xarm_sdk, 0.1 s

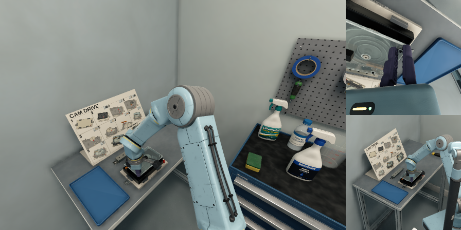R 516 125 72, 0 0 -100, -93 37 0, 10. Base. Camera 23 151 682, 79 -31 -53, -37 -93 0
arm.set_servo_cartesian([515.7, 124.7, 72.4, -180.0, 0.1, -111.6])
arm.set_gripper_position(113)
base.move(0.0, 0.0, 0.0)

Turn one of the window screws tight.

arm.set_servo_cartesian([517.7, 127.1, 72.4, -180.0, 0.1, -139.5])
arm.set_gripper_position(0)
base.move(-0.2, 0.0, 0.0)
